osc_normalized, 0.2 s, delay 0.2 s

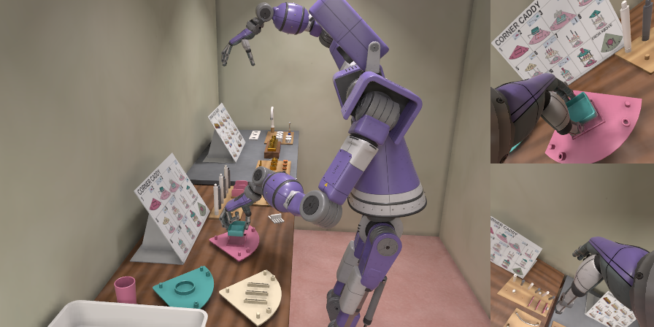R 480 -357 1398, 0 0 -100, 100 0 0, 96, tips 15 -12 123, 21 106 124, 4 106 125, -13 107 122. L 436 32 858, 0 0 -100, -100 -1 0, 51, tips 16 -14 124, 24 -80 125, 6 -80 125, -10 -42 56. Base. Camera 202 1408 1566, 14 -94 -32, -99 -14 -1

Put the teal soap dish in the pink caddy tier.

[0.000, 0.000, 0.000, 0.000, 0.000, 0.000, -1.00, 0.000, 0.000, 0.000, 0.000, 0.000, 0.000, 0.000, 0.000, 0.000, 0.000, 0.000, 0.000, 0.000, 0.000, 0.000, 0.001, 0.003, 0.003, 0.25, 0.000, 0.000, 0.000, 0.000, 0.000, 0.000, 0.000, 0.000, 0.000, 0.000, 0.000, 0.000, 0.000, 0.000, 0.000]
